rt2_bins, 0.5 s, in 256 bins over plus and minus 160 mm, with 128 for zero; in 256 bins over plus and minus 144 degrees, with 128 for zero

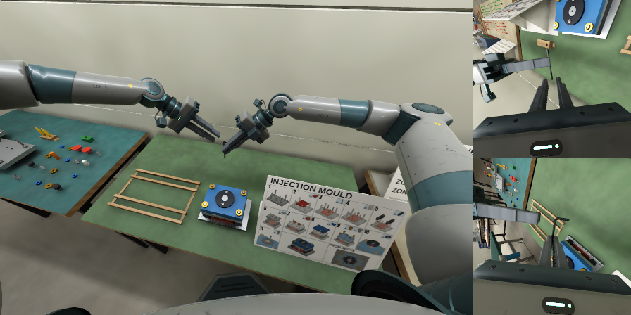R 581 -10 1108, 1 71 -71, 0 -71 -71, 4. L 632 32 1136, -2 -70 -71, 0 71 -70, 22. Base. Camera 136 -8 1551, 67 -7 -74, -10 -100 0

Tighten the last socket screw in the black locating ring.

0 128 128 128 128 128 128 255 128 124 125 128 128 128 212 128 128 128
